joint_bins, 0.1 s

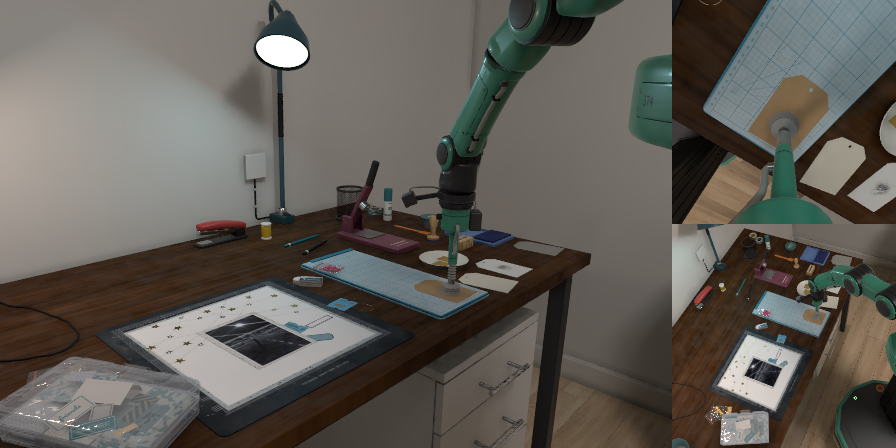R joints 75 88 5 48 0 39 109, 201 -522 8, 0 0 -100, -6 -100 0, 40. Torso joints 849. Camera 433 469 417, -1 -96 -26, -100 0 0

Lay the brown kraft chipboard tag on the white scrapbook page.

128 128 128 128 128 128 128 0 128
